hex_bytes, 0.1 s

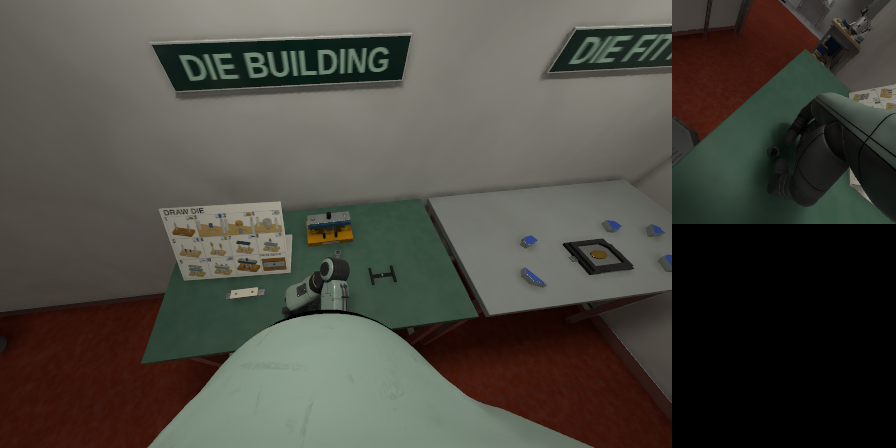R -120 834 254, 0 100 0, -98 0 -20, 14, tips 22 33 129, 23 79 131, 8 53 89, -13 49 80. Base. Head -6 52. Camera 846, 0 79 61, 100 0 0

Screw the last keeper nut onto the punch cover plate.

8377FE80C800800800E0E800800800800800800800800800800800800800800800800800
